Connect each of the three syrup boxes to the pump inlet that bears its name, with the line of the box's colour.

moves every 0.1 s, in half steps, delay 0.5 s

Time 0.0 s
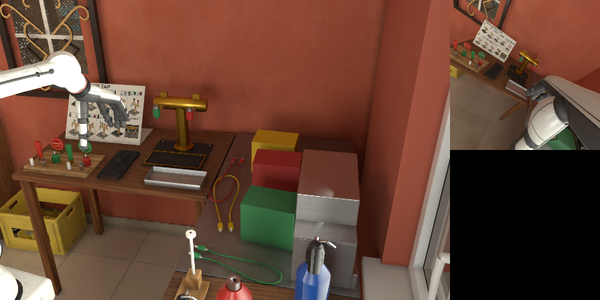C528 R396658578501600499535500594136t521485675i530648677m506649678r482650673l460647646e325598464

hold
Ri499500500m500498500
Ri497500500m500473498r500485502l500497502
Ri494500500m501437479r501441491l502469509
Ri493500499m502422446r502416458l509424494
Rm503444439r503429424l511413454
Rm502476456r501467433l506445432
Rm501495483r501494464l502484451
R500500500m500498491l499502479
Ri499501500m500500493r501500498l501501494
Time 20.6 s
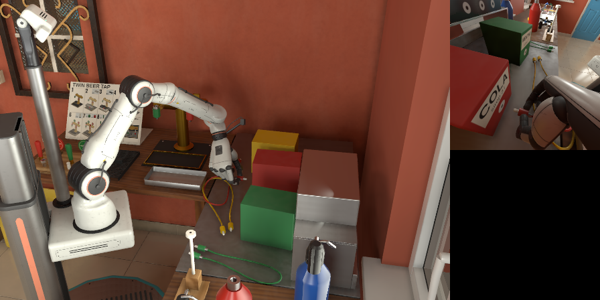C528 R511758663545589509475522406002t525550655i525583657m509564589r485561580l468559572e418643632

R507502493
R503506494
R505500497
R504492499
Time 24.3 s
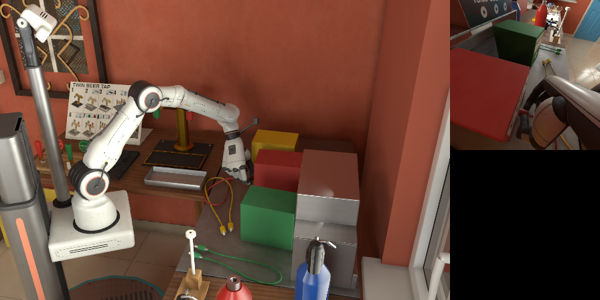C528 R524757661544589509475522406002t524550655i525583657m509564589r485561580l468559572e425648632

R496500499t501498500i499502500
R488492500t501498500i500502499
R479482503t501495500i499506499m500499502r500499502l500499502
R466472507t500490500i499509499m500499508r500500505l500500504
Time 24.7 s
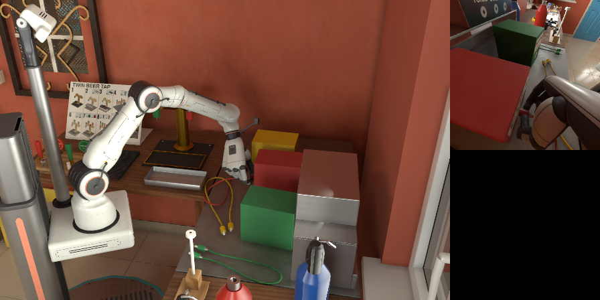C528 R524757661544589509475522406002t523550655i526583657m509564589r485561580l468559572e425648632

R458468507t500493500i499507500m500497511r500498505l501498505
R471476503t500497500m500498510r501498509l502497508
Rm500500508l501498505
Rr500499506l500500504
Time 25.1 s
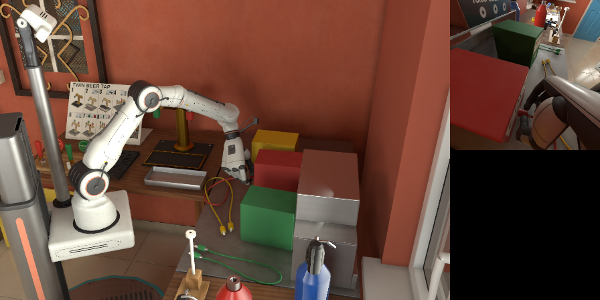C528 R523757661544589509475522406006t524547655i525585657m509564589r485561580l468559572e425648632

Rm500501503l501500502
R497498493500502502500r500500503l501499503
R490498476498508502500r500499502l501500502
R479498454495516503500l501499502
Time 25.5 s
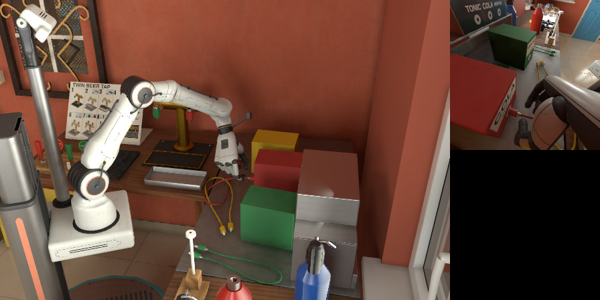C528 R517751662545589509475522406016t524540655i524593657m509561601r486558588l469556580e419643631

R469498428493526505500
R462498411491534507500
R461500403491536507500
R461502401489538508500m500500501
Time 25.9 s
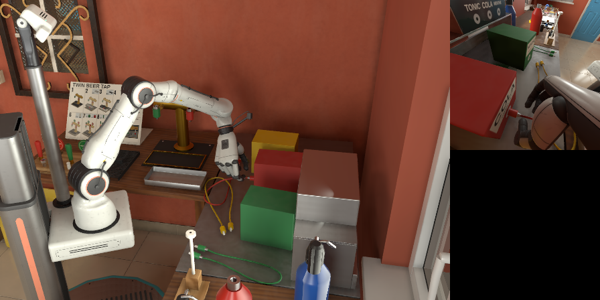C528 R517751662544589509474522406016t524540655i524594657m509562605r486558592l469556583e420643631

R464502397489538508500
R466502397489538508500
R466504397487540508500
R466506397487542508500
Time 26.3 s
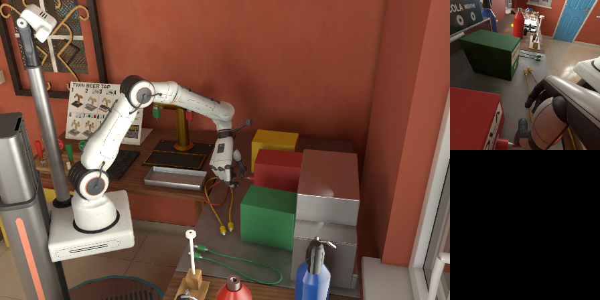C528 R511751647542591497457517411016t524540655i524594657m509562605r486557594l470555585e420641627

R468510398487540508500
R471512404487538506500
R478516423489532506500
R485516445491524505500
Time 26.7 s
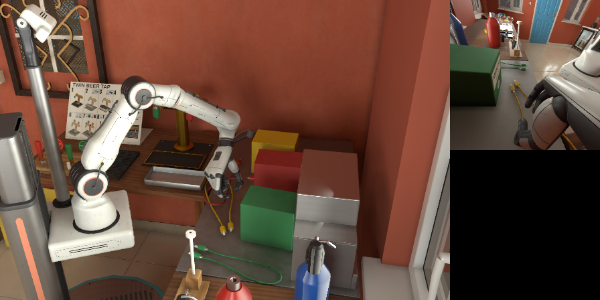C528 R502752625534592480434508425016t524540655i524594657m509562606r486557594l470555585e421640621

R492510472495512503500
R498502489498504502500
hold
hold
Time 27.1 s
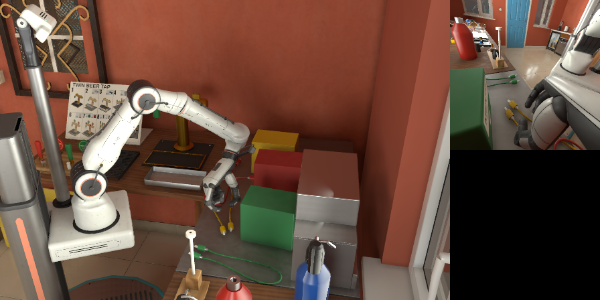C528 R495754603521591464415499447016t524540655i524594657m509562606r486557594l470555585e427642615

hold
hold
hold
R498500502
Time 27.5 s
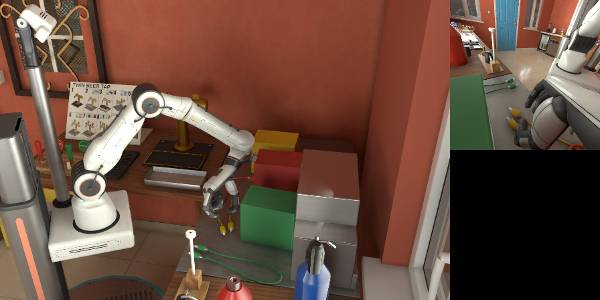C528 R493756595514590459410494457016t524540655i524594657m509562606r486557594l470555585e430644613

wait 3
R488514498500504498500
R480530499500506498500
R478544500500506500500
R484546499500506500500
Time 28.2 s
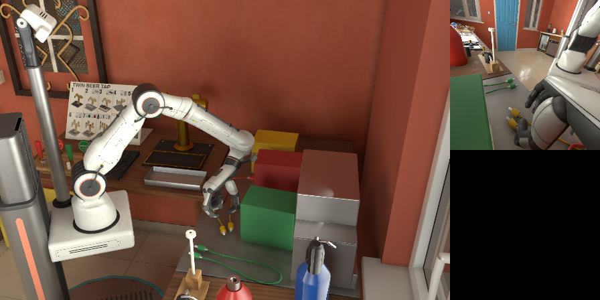C528 R493756595514590458410494457016t524540655i524594657m509562606r486557594l470555585e431644613

R494532485
R503512470
R506502464
R507500469t500502500i500497500
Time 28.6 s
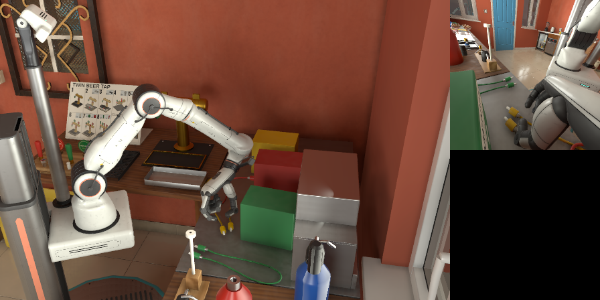C528 R490761595514590458409495460016t524540655i524594657m509562606r486557594l470555585e431645613

R506500473t500505500i500495500
R504500476i501495500
R502500486t500502499i500497498
Rt501510496i502489495m500500496r500501497l500501497
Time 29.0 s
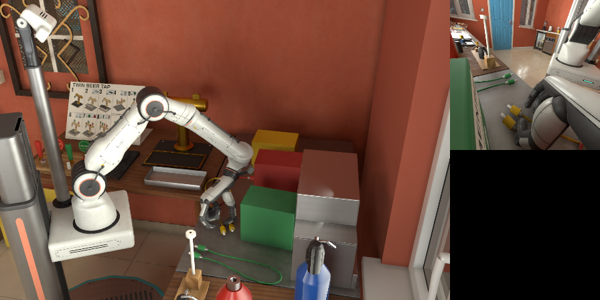C528 R490767591513589457408495462016t524540655i524594657m509562606r486557594l470555585e434647613

Rt500501500i500499500m499500500r500501500l500501500
Rt500503499i501494499m500500498r500500498l500500499
Rt501511496i502487495m500500496r500501496l500500497
Rt501513495r500500496l501501496
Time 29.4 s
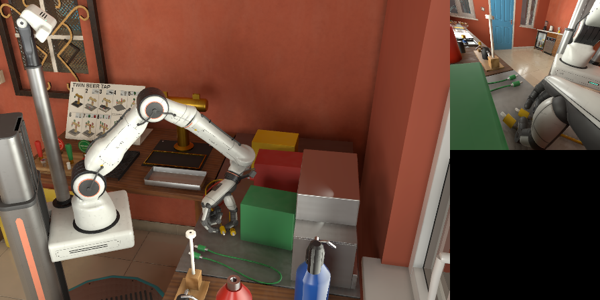C528 R491767586513590458408495462010t524544655i525589657m509562606r486557594l470555585e434647610

R498502498t501509496i502490496m500500495r500500496l501501496
R498504498t500506498i501494498m500500496r500501496l501501497
R498508500t501504499i501495499m500500496r500501496l501501497
R498510500t501507498i501493498m500500496r500501496l500501497
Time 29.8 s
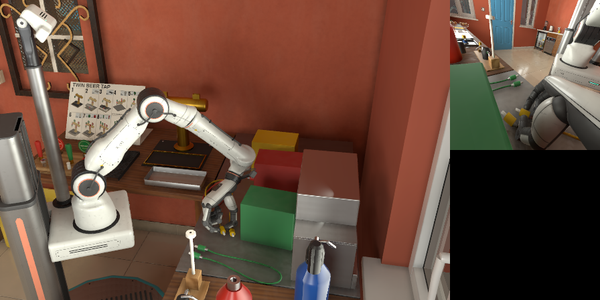C528 R491767586513590458408495462004t525548653i526584655m509562603r486557592l470556584e435647610

Rt501515494i502485493m500501496r499501496l500501497
Rt501516494i503484493m500501498
Rt501517493i503484492m500501500r499501499
R498508498i503483492r500501501l501499501
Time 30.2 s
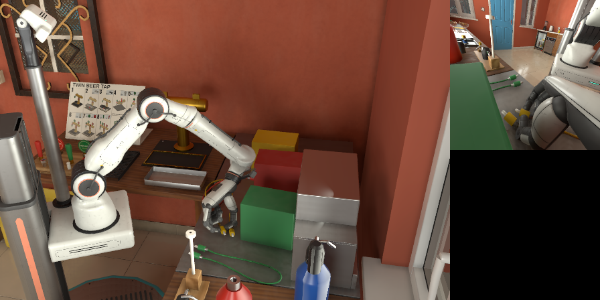C528 R491767586513590458408495462003t525548653i526583655m509562597r486558587l470557578e435647610

Rt501518492i503482491
Rt502519492
R498506498
R498490498t502520491i503481490
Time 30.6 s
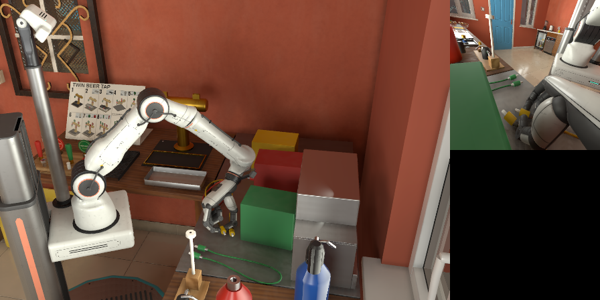C528 R491767586513590458408495462003t525549653i526582655m509563593r486559582l469558575e435647610

R498468498500498502500
R498438502500494500500t502522489i503479488r500500499l500501499
R501416508500488500500
R505408517502482500500t503523489i503478487m500500499
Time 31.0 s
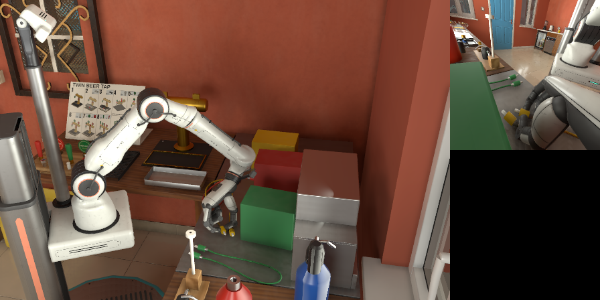C528 R491767586513590458408495462003t525549653i527582656m509563593r486559584l470557576e435647610

R512404524502476498500
R518404527502472498500t504524488i501477486r500501499
R526408527500470498500
R539414525501470496500t504525487i503476485m500500499l501500499
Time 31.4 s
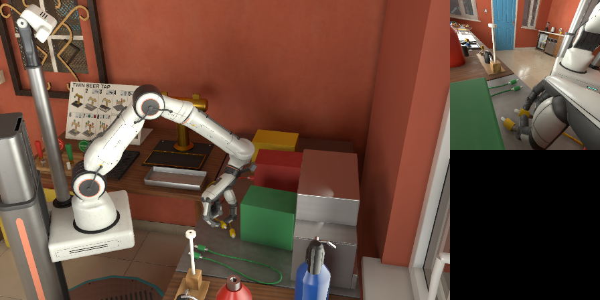C528 R491758586514590458409495459002t524549654i528582657m509563594r486559583l469558576e431644609

R551418522503468496500
R568434517502466498500t504526485i506475484r499500499
R581452515500468498500
R591468511501468496500t503527485i505474483m500500499
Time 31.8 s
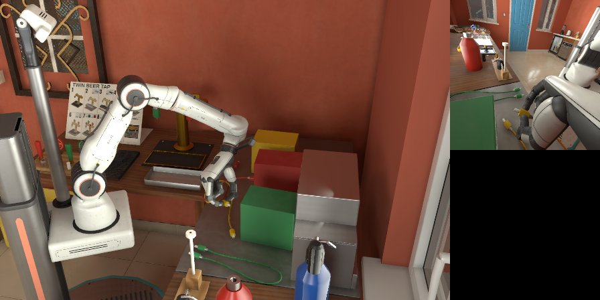C528 R495738592522591464418497442002t524549655i526582657m509563593r486560583l469558575e420635609

R594480507503468496500
R598488506502468498500t503528484i506473482r500501499l500500499
R598494506500468498500
R596498506501470496500t504529483i506472481
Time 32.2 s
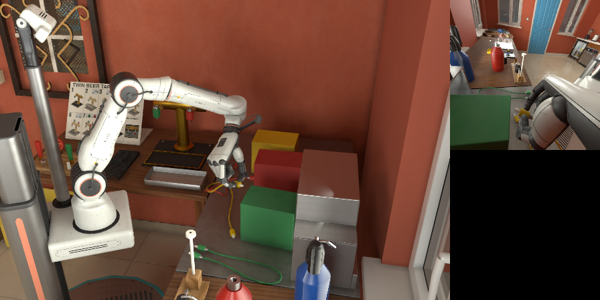C528 R509722597531591472435499424002t524549655i525582657m509563592r486560582l470558574e414632609

R588498504503472496500
R568498503503476496500t504530482i507471480m500501499r500500499l500501499
R551498500501482496500
R529498499t504531481i507470479
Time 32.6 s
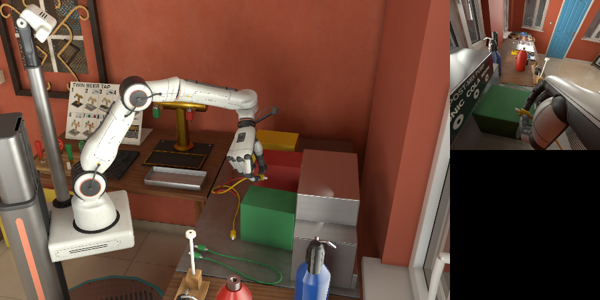C528 R530718600536591481454500411002t524550655i526582657m509563591r485560581l469558574e421637611

R510498500501496496500
hold
hold
hold
